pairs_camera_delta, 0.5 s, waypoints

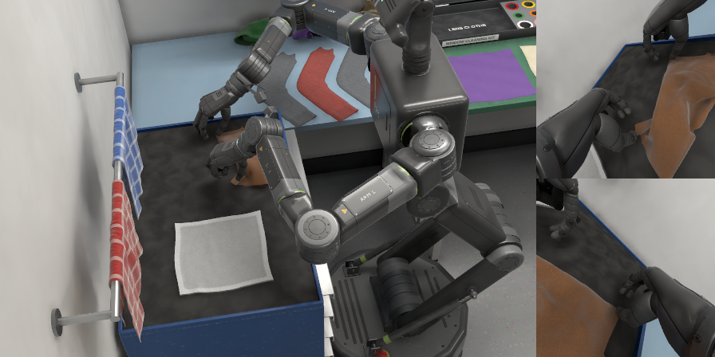R -158 -130 1961, -16 75 64, -91 14 -39, 24, tips 15 27 125, 23 67 125, 7 67 125, -10 40 66, -22 39 59. L -101 -11 1817, 1 69 73, 94 23 -23, 33, tips 15 -22 124, 24 -70 126, 6 -71 125, -10 -41 66, -22 -39 60. Base. Camera 2286, -6 -69 -72

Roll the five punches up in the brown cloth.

R: position x=+0 y=+1 z=+1 rotation rx=-0.1 ry=+0.6 rz=-0.2 grip=+2 thumb thumb_x=-1 thumb_y=-2 thumb_z=+0 index index_x=+1 index_y=+1 index_z=+0 middle middle_x=+0 middle_y=+0 middle_z=+0 ring ring_x=+0 ring_y=+0 ring_z=+0 little little_x=+0 little_y=+0 little_z=-1 | L: position x=+7 y=+11 z=+14 rotation rx=-0.7 ry=+4.1 rz=+0.0 grip=+1 thumb thumb_x=+0 thumb_y=+0 thumb_z=+0 index index_x=+0 index_y=+0 index_z=+0 middle middle_x=+0 middle_y=+0 middle_z=+0 ring ring_x=+0 ring_y=+0 ring_z=+0 little little_x=+1 little_y=+0 little_z=-1 | base forward=+0 left=+0 turn_left=+0.0
